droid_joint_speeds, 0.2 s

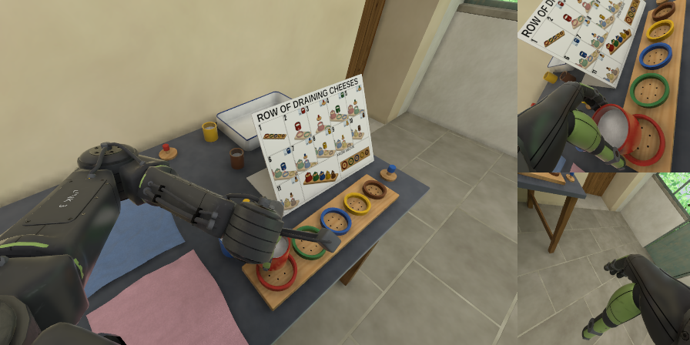R joints -44 40 92 114 87 -99 -26, 156 -570 190, 0 0 -100, 100 0 0, 96, tips 15 -12 123, 21 106 124, 4 106 125, -13 107 122, -28 104 102. L joints 71 32 -87 138 38 -110 104, 358 81 112, 1 0 -100, -99 -15 -1, 73, tips 14 14 122, 24 -74 126, 6 -72 125, -10 -42 56, -22 -41 51. Torso joints 404. Base. Head 18 45. Camera 97 23 576, 67 22 -71, 31 -95 0

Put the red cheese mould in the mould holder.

[-0.01, 0.02, 0.03, 0.01, 0.02, -0.02, 0.02, 0.00, 0.000, 0.000, 0.000, 0.000, 0.000, 0.000, 0.000, 0.000, 0.000, 0.000, 0.000, 0.000, 0.000, 0.000, 0.000, 0.20, -0.30, -0.44, -0.02, 0.03, 0.00, 0.49, 0.40, 0.001, 0.005, -0.001, 0.000, 0.000, 0.000, 0.000, 0.000, 0.000, 0.000, 0.000, 0.000, 0.000, 0.000, 0.000, -0.010, 0.000, 0.000, 0.00, 0.00, 0.00]
